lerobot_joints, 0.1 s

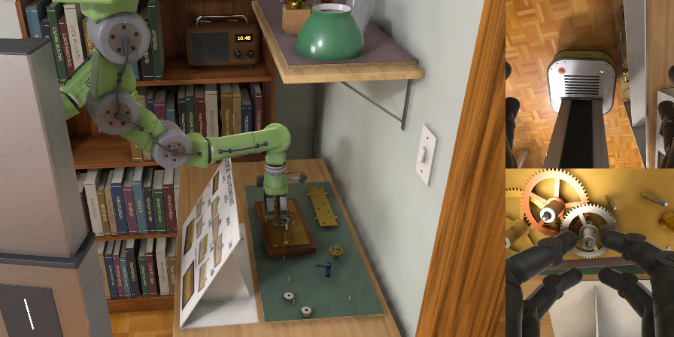R joints 57 -12 45 54 147 105 -102, 295 -526 82, 0 0 -100, -98 -21 0, 19, tips 19 -17 147, 18 17 147, -18 17 146, -18 -17 147. L joints -33 8 32 78 106 164 -132, 457 -44 260, 0 0 -100, 0 -100 0, 126, tips 18 74 147, 18 -74 147, -18 -74 147, -18 74 147. Torso joints 842. Base. Camera -1007 -614 983, 86 10 -50, 11 -99 0
{"right_j1.pos": 56.9, "right_j2.pos": -11.9, "right_j3.pos": 44.9, "right_j4.pos": 53.8, "right_j5.pos": 147.1, "right_j6.pos": 104.6, "right_j7.pos": -102.2, "right_grip.pos": 15, "right_thumb_x.pos": 18.6, "right_thumb_y.pos": -17.5, "right_thumb_z.pos": 146.8, "right_index_x.pos": 18.4, "right_index_y.pos": 17.3, "right_index_z.pos": 147.2, "right_middle_x.pos": -18.4, "right_middle_y.pos": 16.5, "right_middle_z.pos": 146.4, "right_ring_x.pos": -18.4, "right_ring_y.pos": -16.5, "right_ring_z.pos": 146.5, "left_j1.pos": -32.5, "left_j2.pos": 8.3, "left_j3.pos": 31.6, "left_j4.pos": 78.1, "left_j5.pos": 105.8, "left_j6.pos": 163.8, "left_j7.pos": -131.6, "left_grip.pos": 100, "left_thumb_x.pos": 18.4, "left_thumb_y.pos": 74.0, "left_thumb_z.pos": 146.6, "left_index_x.pos": 18.4, "left_index_y.pos": -74.1, "left_index_z.pos": 146.5, "left_middle_x.pos": -18.4, "left_middle_y.pos": -74.1, "left_middle_z.pos": 146.5, "left_ring_x.pos": -18.4, "left_ring_y.pos": 74.1, "left_ring_z.pos": 146.5, "t1.pos": 842.1, "forward.pos": 0.0, "left.pos": 0.0, "turn_left.pos": 0.0}

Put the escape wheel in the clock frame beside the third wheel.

{"right_j1.pos": 56.9, "right_j2.pos": -12.1, "right_j3.pos": 45.3, "right_j4.pos": 54.1, "right_j5.pos": 146.8, "right_j6.pos": 105.2, "right_j7.pos": -102.5, "right_grip.pos": 15, "right_thumb_x.pos": 18.6, "right_thumb_y.pos": -17.8, "right_thumb_z.pos": 146.8, "right_index_x.pos": 18.4, "right_index_y.pos": 17.4, "right_index_z.pos": 147.1, "right_middle_x.pos": -18.4, "right_middle_y.pos": 16.8, "right_middle_z.pos": 146.9, "right_ring_x.pos": -18.4, "right_ring_y.pos": -16.1, "right_ring_z.pos": 145.9, "left_j1.pos": -32.5, "left_j2.pos": 8.3, "left_j3.pos": 31.6, "left_j4.pos": 78.1, "left_j5.pos": 105.9, "left_j6.pos": 163.8, "left_j7.pos": -131.6, "left_grip.pos": 100, "left_thumb_x.pos": 18.4, "left_thumb_y.pos": 74.0, "left_thumb_z.pos": 146.6, "left_index_x.pos": 18.4, "left_index_y.pos": -74.1, "left_index_z.pos": 146.5, "left_middle_x.pos": -18.4, "left_middle_y.pos": -74.1, "left_middle_z.pos": 146.5, "left_ring_x.pos": -18.4, "left_ring_y.pos": 74.1, "left_ring_z.pos": 146.5, "t1.pos": 842.1, "forward.pos": 0.0, "left.pos": 0.0, "turn_left.pos": 0.0}
